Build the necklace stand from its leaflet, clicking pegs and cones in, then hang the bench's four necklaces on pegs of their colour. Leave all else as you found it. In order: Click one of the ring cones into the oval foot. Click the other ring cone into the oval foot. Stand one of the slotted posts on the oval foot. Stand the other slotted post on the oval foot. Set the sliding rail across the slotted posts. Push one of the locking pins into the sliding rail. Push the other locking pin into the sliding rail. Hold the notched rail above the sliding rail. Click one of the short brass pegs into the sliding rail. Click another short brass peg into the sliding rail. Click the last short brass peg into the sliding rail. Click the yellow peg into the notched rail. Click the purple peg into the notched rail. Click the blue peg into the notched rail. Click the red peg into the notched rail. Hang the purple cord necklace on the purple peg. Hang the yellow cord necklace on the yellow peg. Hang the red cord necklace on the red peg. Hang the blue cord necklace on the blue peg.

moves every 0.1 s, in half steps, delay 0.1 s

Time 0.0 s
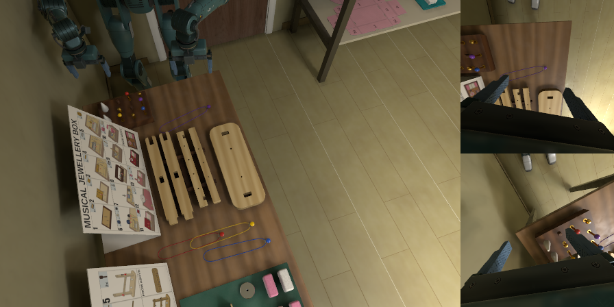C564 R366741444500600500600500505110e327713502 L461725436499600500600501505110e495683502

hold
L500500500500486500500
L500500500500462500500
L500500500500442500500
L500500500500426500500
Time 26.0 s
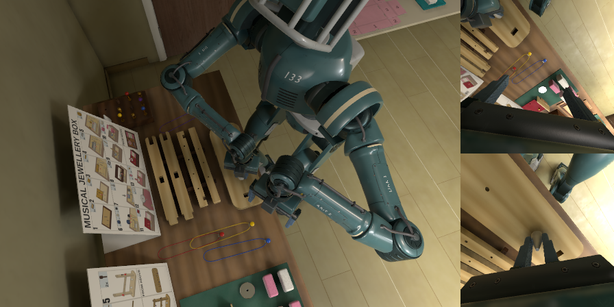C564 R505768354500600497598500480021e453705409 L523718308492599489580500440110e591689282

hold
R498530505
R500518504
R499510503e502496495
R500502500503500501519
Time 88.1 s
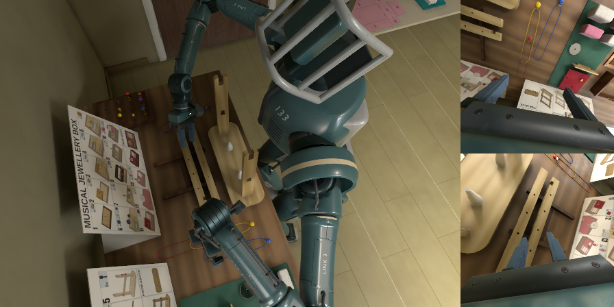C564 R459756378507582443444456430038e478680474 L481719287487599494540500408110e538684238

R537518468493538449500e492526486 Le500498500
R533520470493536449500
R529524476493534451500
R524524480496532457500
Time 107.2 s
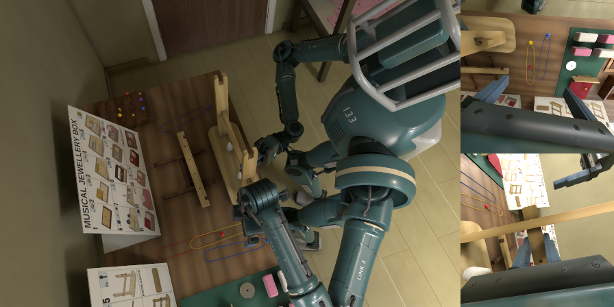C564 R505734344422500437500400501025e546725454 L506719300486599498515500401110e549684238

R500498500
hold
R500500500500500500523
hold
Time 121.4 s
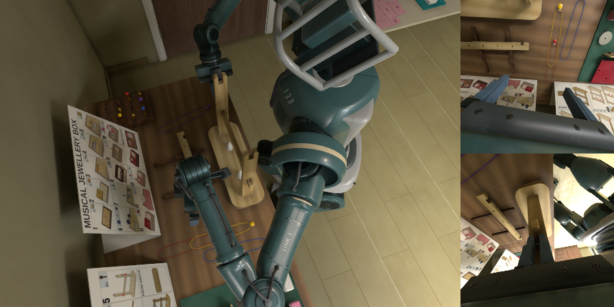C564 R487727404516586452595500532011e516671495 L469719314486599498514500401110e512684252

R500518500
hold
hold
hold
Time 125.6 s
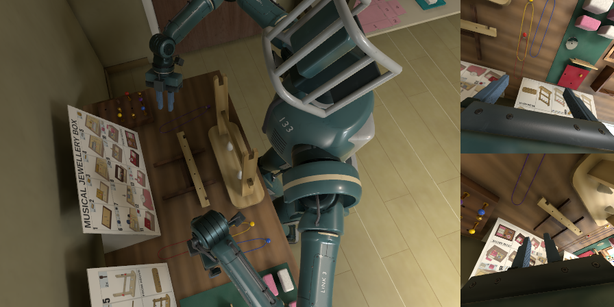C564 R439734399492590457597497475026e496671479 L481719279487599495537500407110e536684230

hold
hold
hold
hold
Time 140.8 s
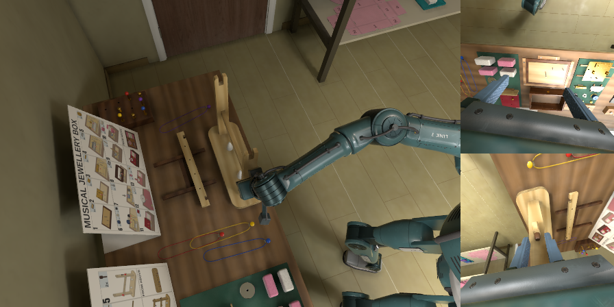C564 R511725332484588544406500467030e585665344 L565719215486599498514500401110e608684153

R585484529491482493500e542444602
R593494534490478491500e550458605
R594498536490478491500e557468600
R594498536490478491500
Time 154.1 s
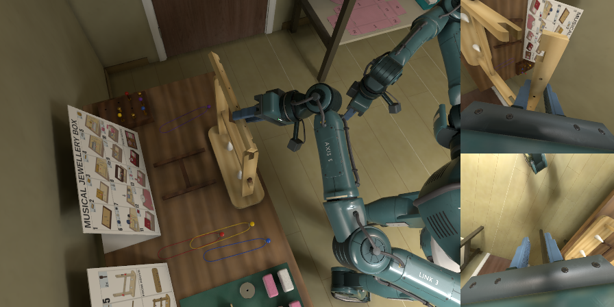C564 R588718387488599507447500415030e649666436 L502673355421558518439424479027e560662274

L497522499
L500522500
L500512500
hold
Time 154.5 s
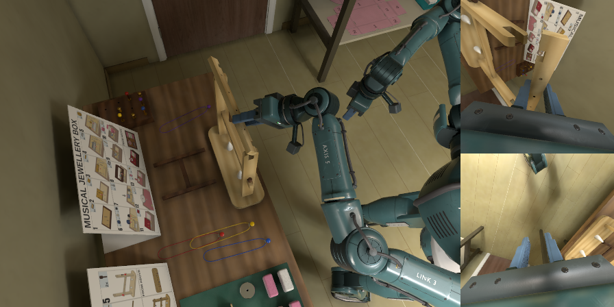C564 R588718387488599507447500415030e649666436 L502677355421559517439424479027e559664273

hold
hold
L504512499498502501500
L509524494
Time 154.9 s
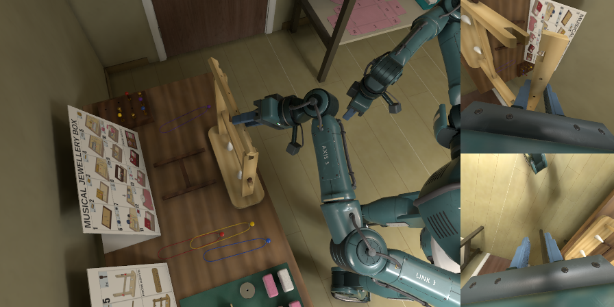C564 R588718387488599507447500415030e649666436 L502677355421558517439424479027e559664273

L509528494
L507524495500502500500
L504520499
L502518499
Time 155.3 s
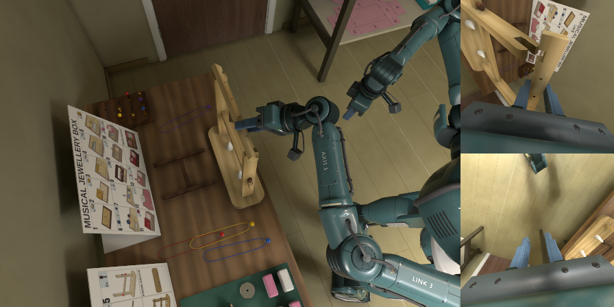C564 R588718387488599507447500415030e649666436 L504683353421558518439423481027e558667271

L500518500
L500516500499500503500
L497508499495500515500
L496500500491500527500
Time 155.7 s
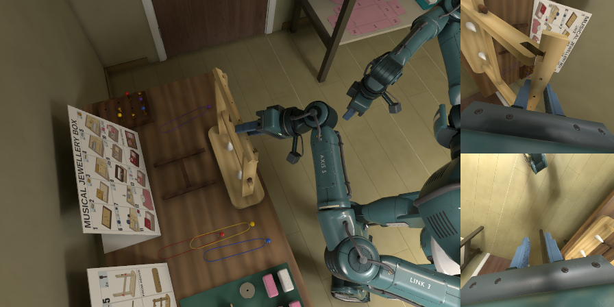C564 R588718387488599507447500415030e649666436 L503686353418555517443420482027e557669270

L496500500488500530500
L496500500488500530500
L495500498488500530500
L495502498490500528500e501496504
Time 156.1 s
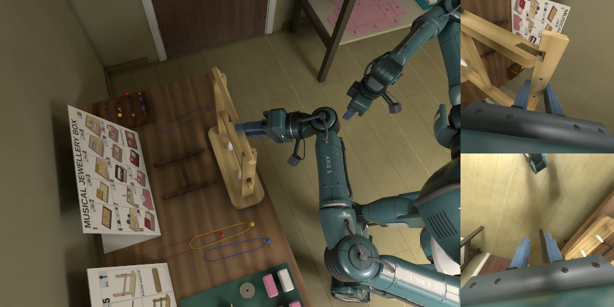C564 R588718387488599507447500415030e649666436 L503686353408538514461409488027e557670270

L496502500490500528500
L496502500491500525500
L500504500492500523500
L504504500493500520500
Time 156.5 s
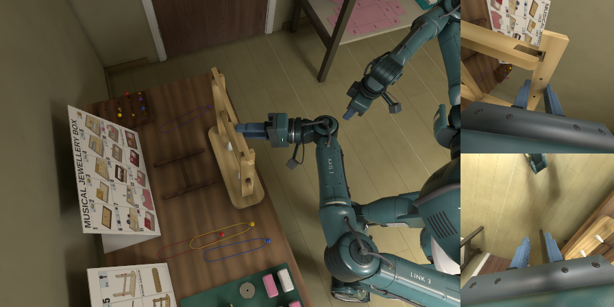C564 R588718387488599507447500415030e649666436 L502686353402517512482402495027e557670271

L508504503492500518500
L508504503493500516500
L507508502496500512500
L505508502497500510500
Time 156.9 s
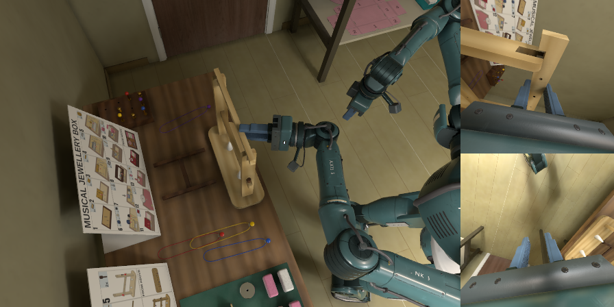C564 R588718387488599507447500415030e649666436 L503687353401507512493400500027e558671272

L505508502498500507500
L504508500498500505500
L502506499
L500502500
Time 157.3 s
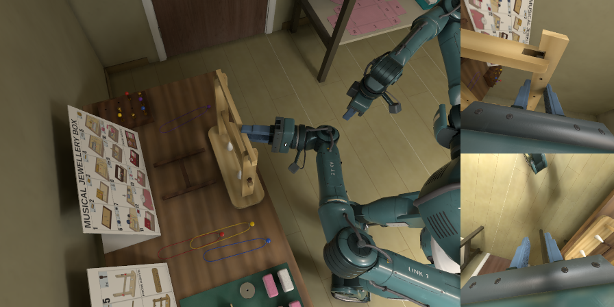C564 R588718387488599507447500415030e649666436 L504689354401502512498400501027e558672273

hold
hold
L500508500501500502500
L503518501
L503522501499500503500
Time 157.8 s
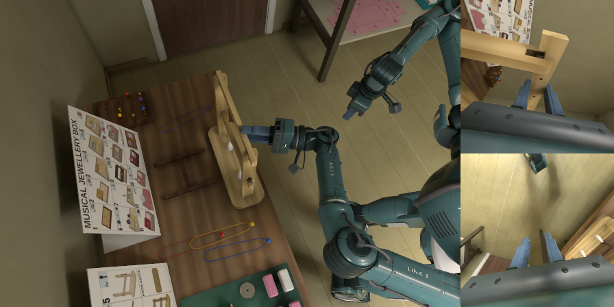C564 R588718387488599507447500415030e649666436 L504691354401502512499400501027e558673274

L501520504499500503500
L498512512
L495506519
L492504524
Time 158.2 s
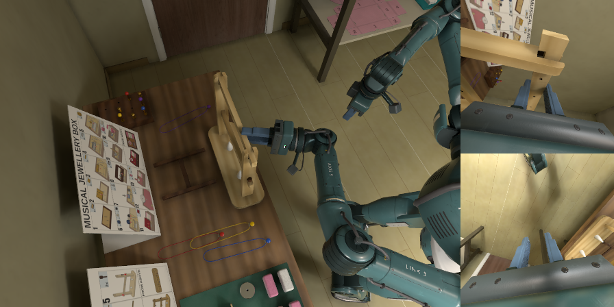C564 R588718387488599507447500415030e649666436 L504694355401500511500400501027e558675275

L492504524
L493504526
L492504524e511498523
L497504510
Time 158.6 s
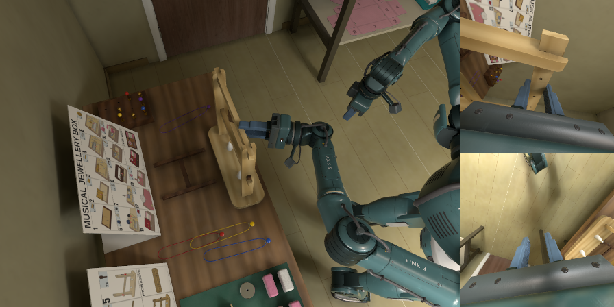C564 R588718387488599507447500415030e649666436 L503694360401500511500400501027e560677280

L504506494
L506506483
L505506481
L503504481
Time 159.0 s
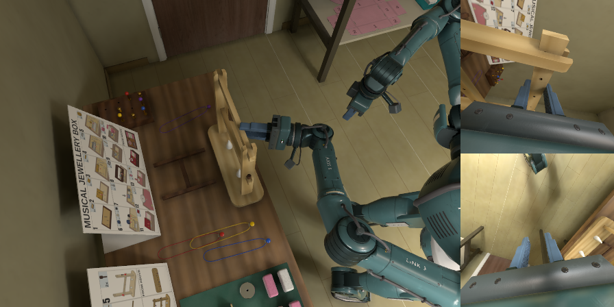C564 R588718387488599507447500415030e649666436 L503696358401501512500400502027e559676279

L504504483
L504504490
hold
hold
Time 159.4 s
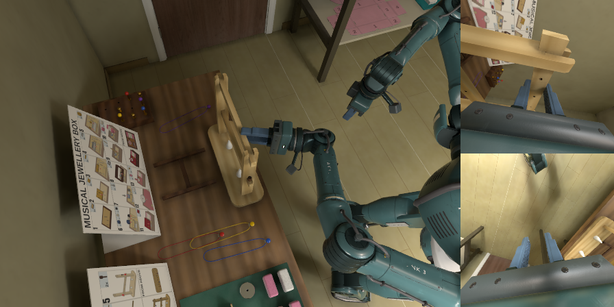C564 R588718387488599507447500415030e649666436 L504696356401500512500400501027e559676277

hold
L500500500
L500498500499500498523
hold
hold
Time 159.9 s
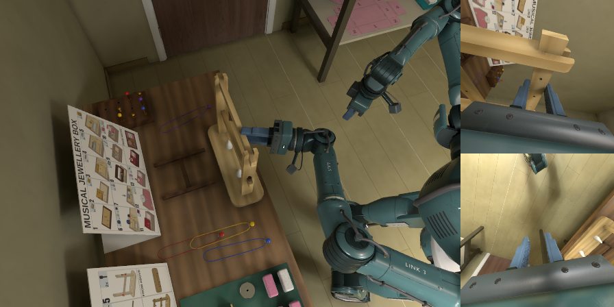C564 R588718387488599507447500415030e649666436 L504696356401501512500400501038e559676277

hold
hold
hold
hold
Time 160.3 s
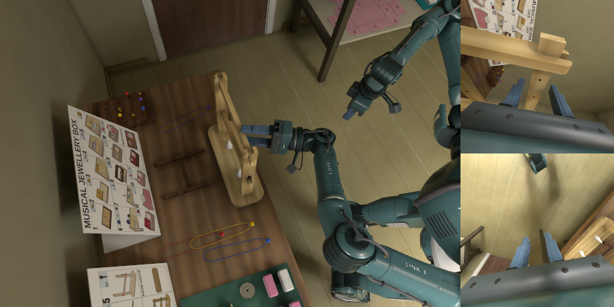C564 R588718387488599507447500415030e649666436 L504696356401501512499400501050e559676277

hold
hold
hold
hold
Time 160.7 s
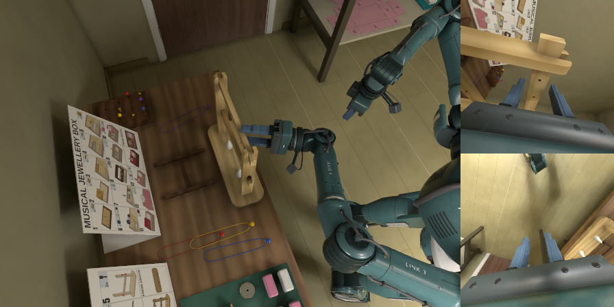C564 R588718387488599507447500415030e649666436 L504696356401501512500400501050e559676277

hold
hold
hold
hold
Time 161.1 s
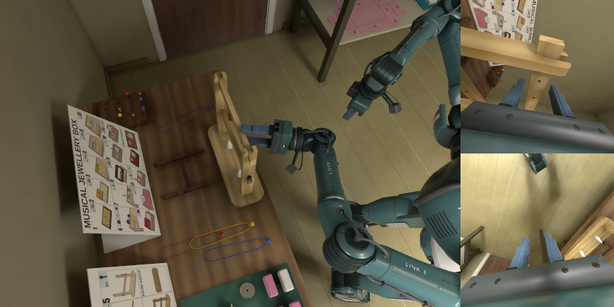C564 R588718387488599507447500415030e649666436 L504696356401501512500400501050e559676277

hold
hold
hold
hold
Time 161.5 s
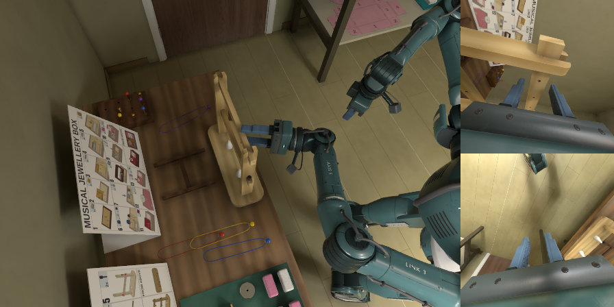C564 R588718387488599507447500415030e649666436 L504696356401501512500400501050e559676277

hold
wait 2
R477508513496498500497 L526500496
R454516525488494498500 L553500492
R435526537482490498500 L571510483504502490500
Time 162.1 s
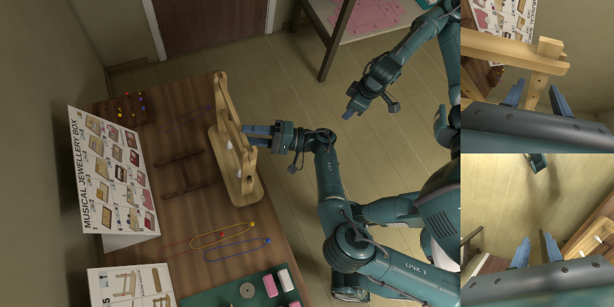C564 R586719388488599506447499415027e649666436 L506696355401501512500400501050e558676276

R423532544481488501500 L576524470510504477500e489502472
R416538548483484505500 L576542453517508461500e482508445
R412542550487482510500e466504496 L573554439524508447500
R410540549490482513500e461496494 L564554423528500441500
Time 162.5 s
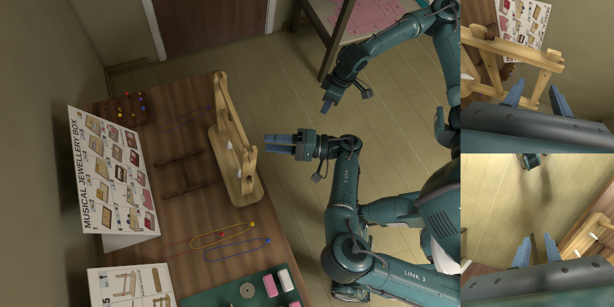C564 R568727399488599490457486411027e642669435 L525702347404521517478403493050e555678265

R407536548492480518500 L557546411528488441500
R405536548497478520500 L547542402527476442500
R401530550500476522500 L537534397525468445500
R400528546503474525500 L527530390523462450500e502518418
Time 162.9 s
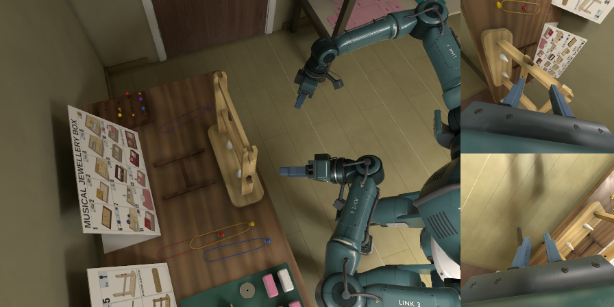C564 R548735409478596483474477406027e631670433 L536711328418556516442424470050e553687247

R400530546508472527500 L522526386523458454500e506480405
R404530545514470529500 L517522386522454457500e512462405
R410532540515470528500e446532478 L515522386521450460500e517460403
R428530531516474524500e456526481 L515520386518446463500e529460398
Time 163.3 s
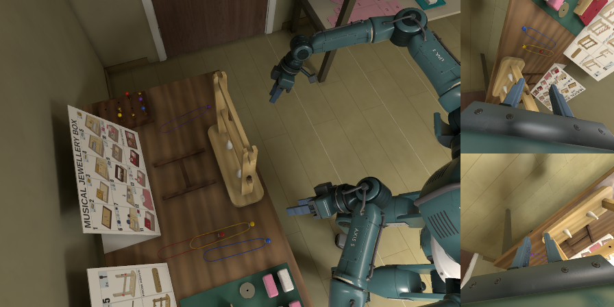C564 R527742419464592483499481402027e619676429 L541717304438578504436452440050e556682227

R446520521514480518500 L518518388516444466500e535480402
R472512511508490510500e483508490 L524520387516444466500e542506406
Re499506498 L527516390517442467500e549514407
L531512393516442470500e558510408
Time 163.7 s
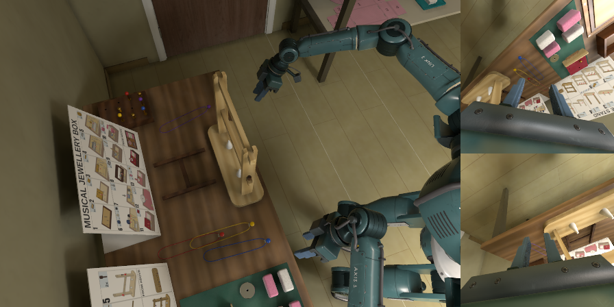C564 R517746423457589485513489401027e614678426 L545720279461592494458476412050e565680206

R502500499 L536508395517442472500
L542500404518444476500
L543490414517448483500
L536484434513460490500
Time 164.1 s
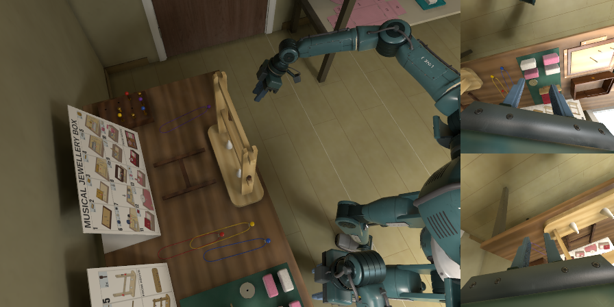C564 R518746423457589485512489401027e614678426 L552721260480598494492492401050e577681191

L528484457511472496500
L515490479506486498500
L504496494
hold
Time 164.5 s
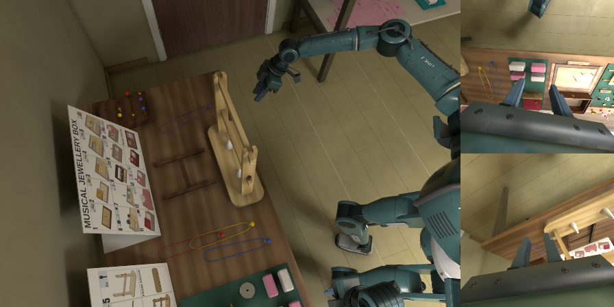C564 R518746423457589485512489401027e614678426 L559718249486599498514500401050e590680181

L498500501500500500500
hold
hold
R498500501
L497500499
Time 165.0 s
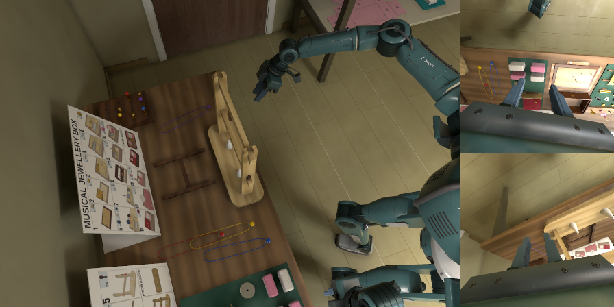C564 R518746423457589485512489401027e614678426 L558718249486599498514500401050e590680181

R499500498
hold
hold
hold
B501499501
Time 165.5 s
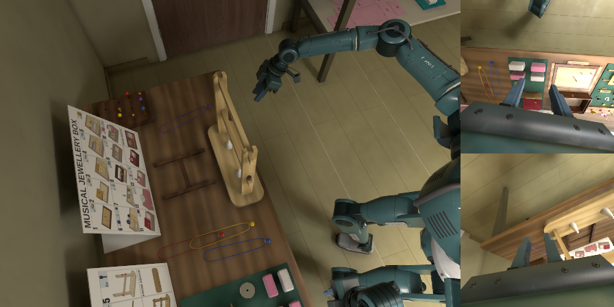C564 R517746423457589485512489401027e614678426 L558718249486599498514500401050e590680181

B503497503
B505494505
B508490508
B511487511
